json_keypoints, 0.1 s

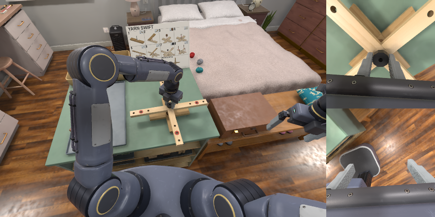R 287 -419 253, 0 0 -100, -30 -95 0, 110. L 488 6 100, 0 1 -100, -52 -85 -1, 32. Base. Camera 44 5 693, 57 5 -82, 8 -100 0
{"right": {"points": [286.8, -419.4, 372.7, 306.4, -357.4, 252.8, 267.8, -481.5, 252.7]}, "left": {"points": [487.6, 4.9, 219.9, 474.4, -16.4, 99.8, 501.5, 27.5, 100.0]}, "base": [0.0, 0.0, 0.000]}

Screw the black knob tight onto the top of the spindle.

{"right": {"points": [286.6, -419.5, 372.7, 306.3, -357.6, 252.6, 267.7, -481.7, 252.7]}, "left": {"points": [486.8, 3.3, 219.3, 477.4, -0.8, 99.3, 495.0, 8.7, 99.3]}, "base": [-0.2, 0.1, 0.000]}
